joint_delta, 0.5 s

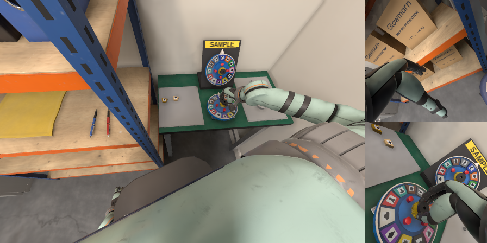R joints -16 72 -6 127 48 -61 67, 348 -392 373, 0 0 -100, 100 -9 0, 18, tips 9 23 104, 21 51 105, 6 56 106. L joints -29 16 -20 88 -20 -20 45, 177 244 81, 0 0 -100, -100 0 0, 81, tips 13 10 103, 18 -89 104, 3 -90 105. Torso joints 271. Base. Camera 99 -29 904, 39 -22 -89, -42 -91 4

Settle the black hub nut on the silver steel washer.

R524430497523469336663484t510527489i498489496m498484494 L500500500501500499500500t500500500m500500500 B500500500
